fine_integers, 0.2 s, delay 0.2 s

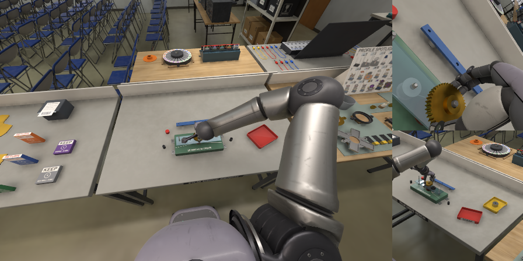R 482 -72 888, 0 0 -100, 100 0 0, 49, tips 13 6 105, 20 67 105, 5 68 105, -8 34 51. Base. Head -8 55. Camera 124 -11 1451, 57 -8 -82, -14 -99 0
48179,-7216,88842,-22260,-22149,40,4893,1307,610,10479,1979,6740,10539,537,6786,10510,-843,3384,5074,0,0,0,-1380,9595

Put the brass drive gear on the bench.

44234,-4148,93346,-22258,-22168,28,3447,1287,1750,10486,1978,6134,10437,534,6052,10344,-842,3484,4823,-5,-22,-1,-1366,9576
